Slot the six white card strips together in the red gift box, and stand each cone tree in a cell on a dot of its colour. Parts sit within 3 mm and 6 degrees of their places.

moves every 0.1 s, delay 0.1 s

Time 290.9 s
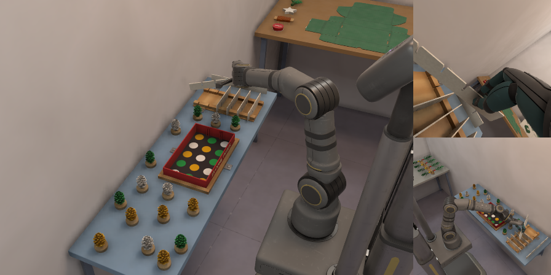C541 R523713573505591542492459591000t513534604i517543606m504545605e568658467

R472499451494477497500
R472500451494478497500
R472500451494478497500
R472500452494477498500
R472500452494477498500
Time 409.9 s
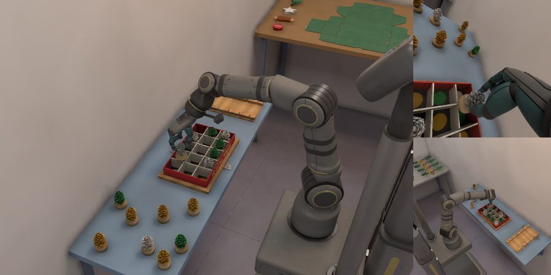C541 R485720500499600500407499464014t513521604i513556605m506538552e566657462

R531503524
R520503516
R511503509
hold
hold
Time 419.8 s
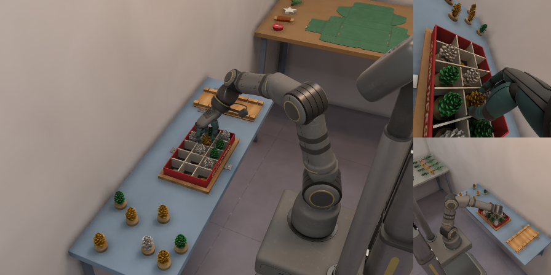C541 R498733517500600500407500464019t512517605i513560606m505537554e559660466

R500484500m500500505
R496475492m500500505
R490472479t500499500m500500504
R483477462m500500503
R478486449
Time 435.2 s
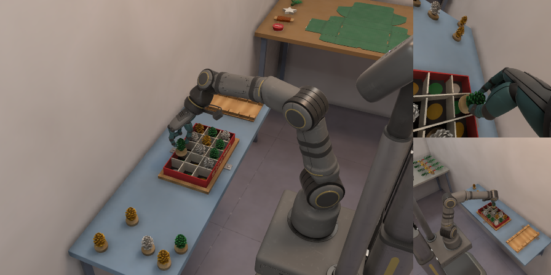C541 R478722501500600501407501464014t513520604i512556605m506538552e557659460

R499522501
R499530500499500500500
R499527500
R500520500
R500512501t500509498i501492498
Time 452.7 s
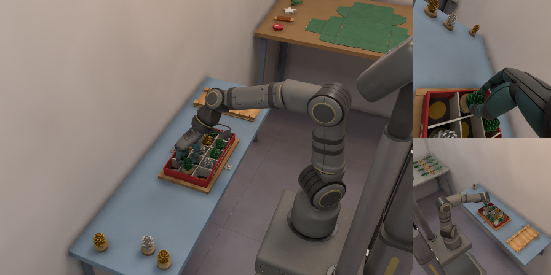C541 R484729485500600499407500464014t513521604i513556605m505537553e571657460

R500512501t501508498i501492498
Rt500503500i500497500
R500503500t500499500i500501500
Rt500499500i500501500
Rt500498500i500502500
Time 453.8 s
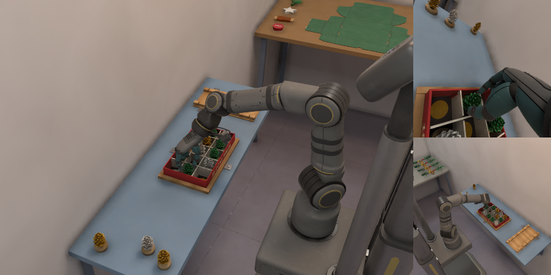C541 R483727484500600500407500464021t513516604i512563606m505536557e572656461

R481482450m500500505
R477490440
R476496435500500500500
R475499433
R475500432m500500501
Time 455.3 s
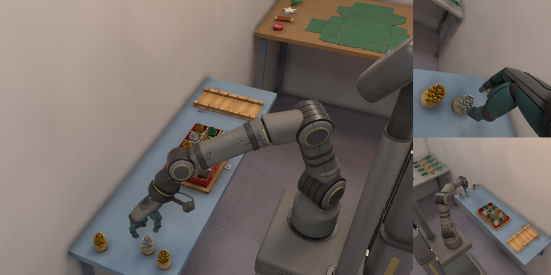C541 R460726419500600500407501464022t513515604i513564606m505536562e558660446

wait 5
R500499502
hold
hold
hold
R500503501500493500500
R501508500500486500500
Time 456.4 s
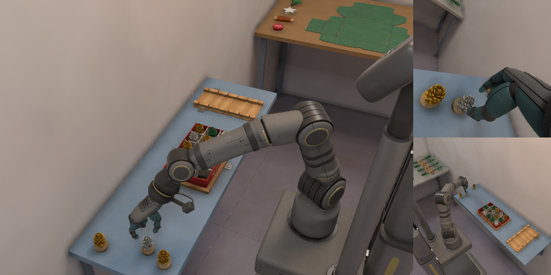C541 R460726419500600500407500464022t513515604i513564606m505536562e557660446

R500514501500480500500
R500517501500480500500
R500516501500485500500
R500513501t500503500i500496500
R500509501t500505500i500494500
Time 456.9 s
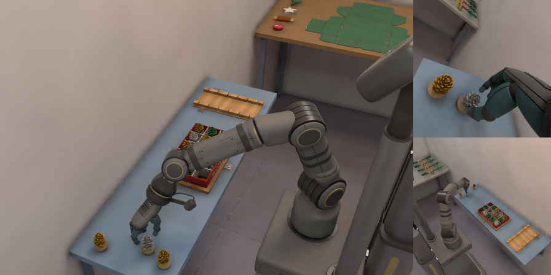C541 R460732419500600501419500442022t513516604i513563606m505536562e553661447

R500505501t500505500i500494500
Rt500505500i500493500
Rt500504500i500493500
R500500501t500502500i500496499
Rt500506499i501493498m500500499
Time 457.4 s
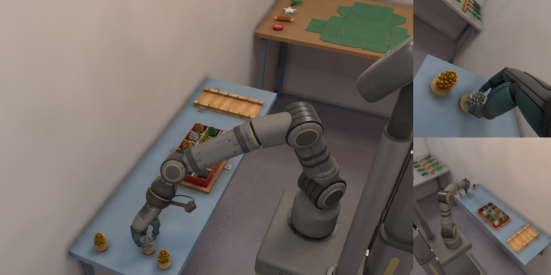C541 R460733419500600501419500442015t513520605i512557606m505536562e553661447

Rt501510497i502489496m500500497
Rt501511497
Rt501513497i502488497m500500497
Rm500500497
R501495501
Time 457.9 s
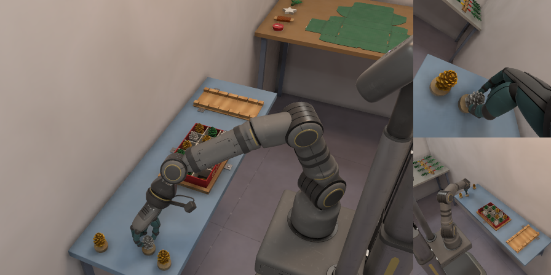C541 R460734419500600501419501442013t513520604i513556605m506536559e553662447

R501486502t500512498m500500497
R501476507500502500500
R503468517500503500500
R506469531500504500500t501512497m500500498
R509474547500505500500
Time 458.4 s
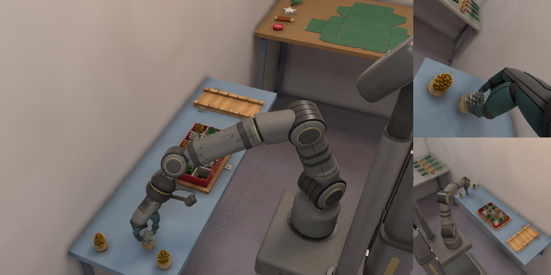C541 R460726422500600501418500443013t512521605i513556606m506536556e556660449

R511483558500506500500
R512490564500506500500m500501498
R513496566500506500500
R513499566500505500500
R513500566500505500500
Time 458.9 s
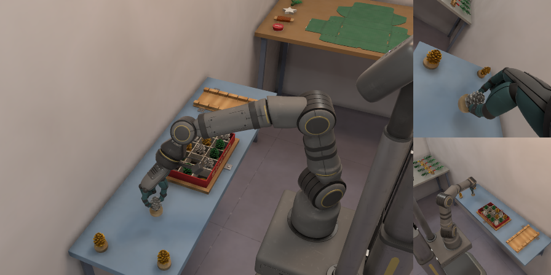C541 R465720446500600500413500450013t513521605i513556606m506537553e563658455

R513500566500505500500
R513499566500506500500
R512500565500506500500
R512500561500505499500
R510500555500505499500
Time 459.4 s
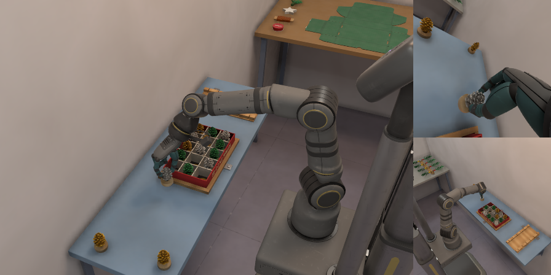C541 R470720473500600500410500457014t513521605i513556606m506537553e563658459

R509501546500505500500
R507503535500506500500
R505503524500505500500
R502502513
hold
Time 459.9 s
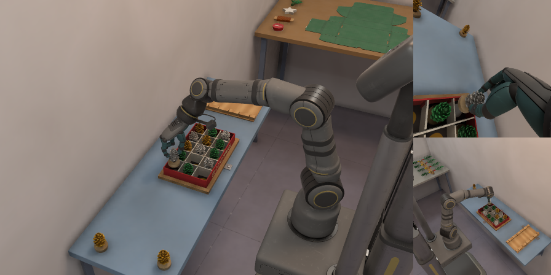C541 R474721490500600500407500464014t513521605i513556606m506537553e561658461

hold
R500500500
Rt502512497
hold
hold
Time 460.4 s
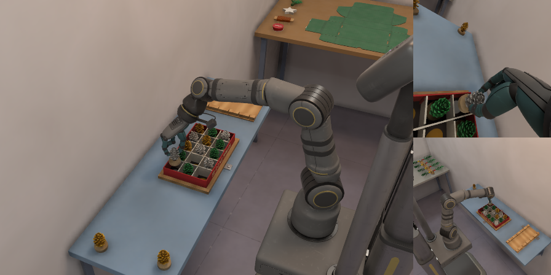C541 R474721490500600500407500464013t513521605i513556606m506537553e561658461

R500500500
hold
hold
R499512500
R498523500
R498530501
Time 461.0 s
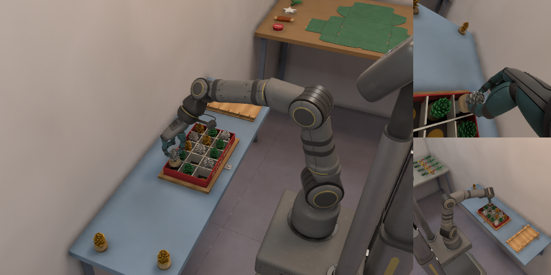C541 R473726490500600500407500464013t514521605i513556606m506537553e560659461

R499527501
R499519501
R500512500t501509498i501491498
R500506500t500503499i500497499
Rt500499500i500501500
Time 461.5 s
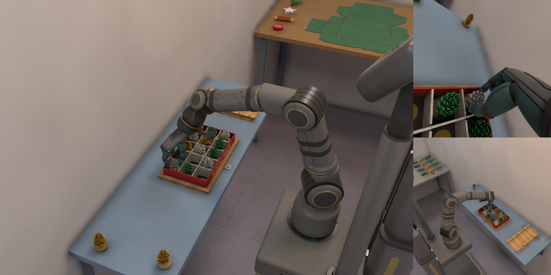C541 R473732490500600500407500464014t514520605i513557606m506537553e557659461

R500501501t500499500i500501500
Rt500498500i500502500
Rt500498500i500502500
Rt500497500i500502500
Rt500499500i500502500m500500501
Ri500501500m500499505
R500494500t499498500i500504500m500499507
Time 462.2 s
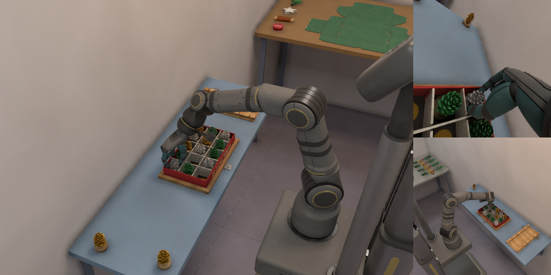C541 R473733490500600500407500464019t513517605i513561606m506537553e557659461

R500484500i500503500m500500507
R500475491m500500505
R499472475
R499477456
R498486441m500500501
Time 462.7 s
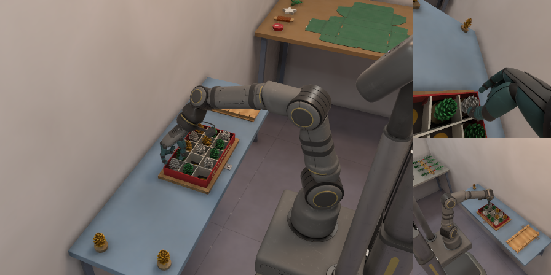C541 R473725485500600500407500464022t513515605i513563606m506536561e563658460

R498493433
R498498429
R498499428
R498500428
R498500429
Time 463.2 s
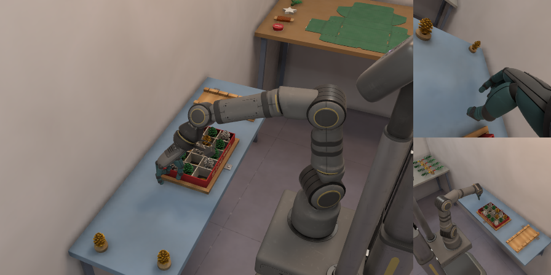C541 R472723457500600500407500464022t513515605i513564606m506536562e571656457

R498500429
R498499429
R498499429
R498500432
R499501437
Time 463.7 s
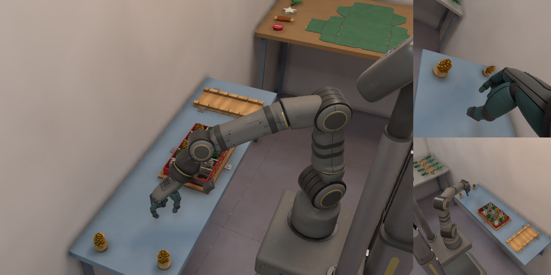C541 R471723424500600500407500464022t513515605i513564606m506536562e569657454

R499504449
R499508462
R499510476
hold
hold
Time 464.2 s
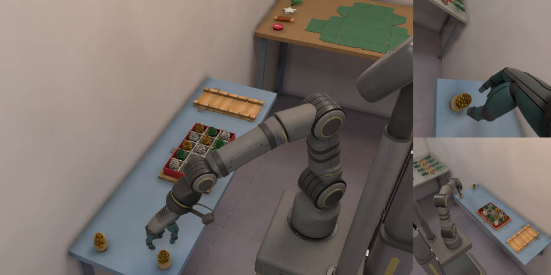C541 R471725409500600500407500464022t513515605i513564606m506536562e564658450

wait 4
R500499502
hold
hold
hold
R500504501500492500500
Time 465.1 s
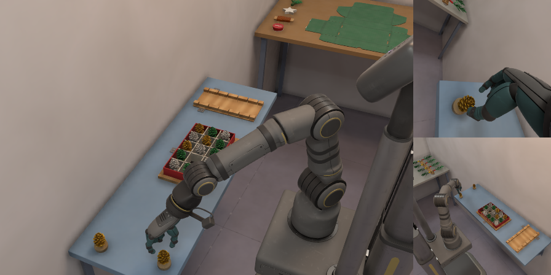C541 R471726408500600500407500464022t513515605i513564606m506536562e564658450

R500508501500485500500
R500511502500480500500
R500511502500478500500
R500510501500477500500
R500509501500478501500e490503498
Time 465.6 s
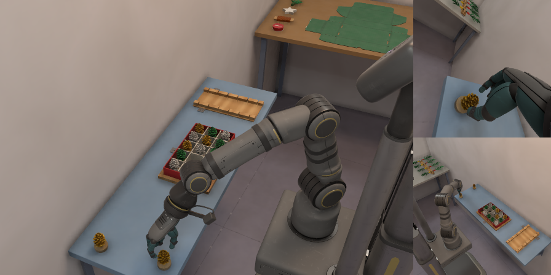C541 R471730409500600500421500439022t513515605i513564606m506536562e561658451

R500509501500484501500
R500510501t500503500i500496500
R500508501t500506500i500494500
Ri500493500
R500502501t500505500i500493500
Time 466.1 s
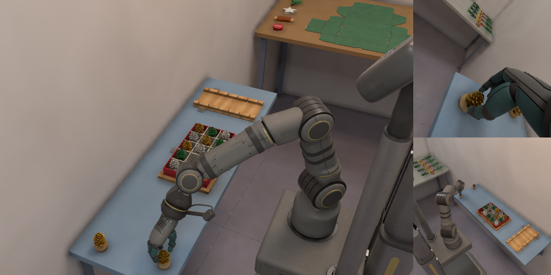C541 R471733409499600500428500431015t513520605i513558606m506536562e559659450

Rt500505500i500493500
Rt500504499i500495499
Rt500508498i501491497m500500498
Rt501511497i502488496m500500497
hold
Rt501513497i502488497m500500497
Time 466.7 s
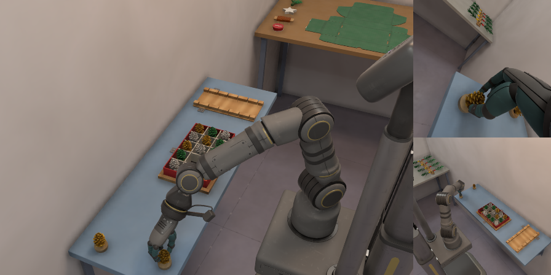C541 R471734409499600500428500431013t513521605i513556605m506536560e558659450

Rm500500497
R500495501t501512497
R500486501
R502475508500502500500m500500497
R506468518500505500500
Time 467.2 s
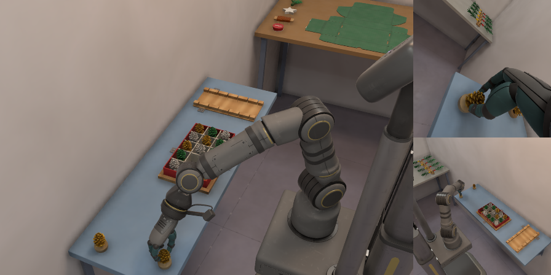C541 R471731409499600500428500431013t513521604i513556606m506536557e560659450

R511467534500507500500
R516474549500508500500m500501498
R519483559500508500500
R521492564500508500500
R522497565500508499500
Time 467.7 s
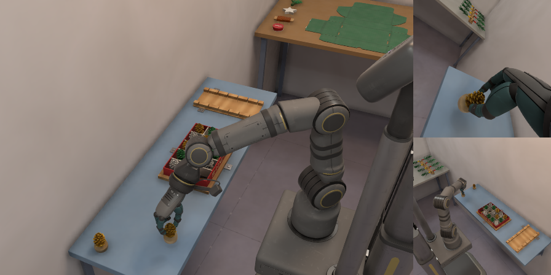C541 R476721425499600500421499439013t513521604i513556606m506537553e573656456

R522499566500509499500
R522499566500509499500
R521499567500509500500
R521500566500508500500
R521500566500508500500
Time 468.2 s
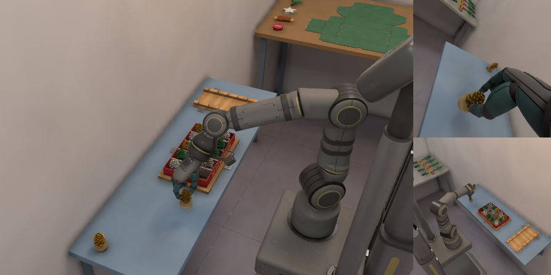C541 R486720455499600500413499450013t513521604i513556606m506538553e583657459

R521500561500508499500
R519500556500508499500
R515501546500508499500
R511503536500508499500
R507504525501507499500
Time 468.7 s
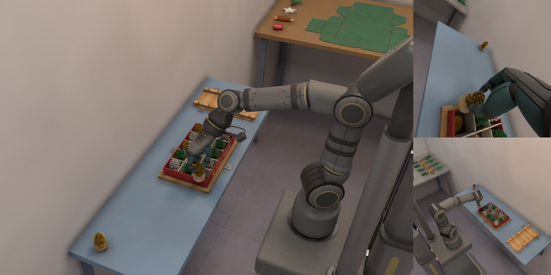C541 R494721477500600499408499460013t513521604i513556606m506538553e587657460

hold
hold
R500500502500501500500
hold
hold
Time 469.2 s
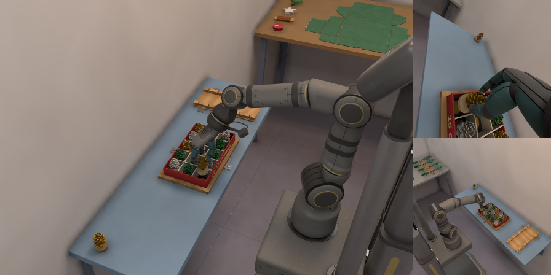C541 R495721481500600500407500464013t513521604i513556606m506538553e587657460

hold
hold
R500500500
R499500499
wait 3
R500500501
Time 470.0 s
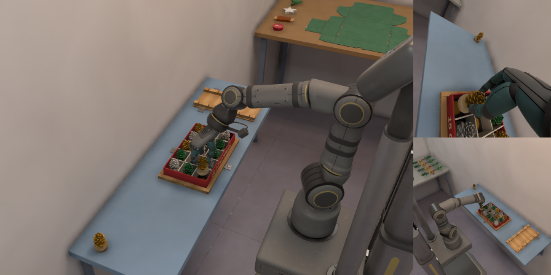C541 R495721480500600500407500464013t513521604i513556606m506538553e587657460

hold
R500502501
R499512501
R499522501
R499528501
R499527501
R499520501
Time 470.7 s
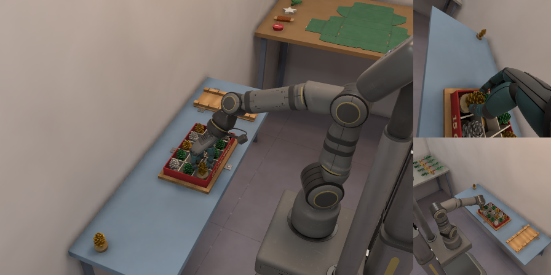C541 R495729481500600500407500464013t513521604i513556606m506538553e584657460

R500512500t500509498i501490498
R500505500t500503499i500497499
R500503500t500499500i500501500
Rt500499500i500501500
Rt500498500i500502500
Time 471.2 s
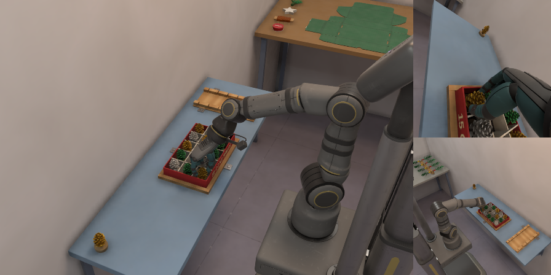C541 R495733480500600500407500464016t513519604i512558606m506538553e583657460

Rt500498500i500502500
Rt500498500i500502500
Ri500502500m500500501
Rt500501500m500499504
Rt500501500m500500505
R500494501t500497500i500504500m500500505
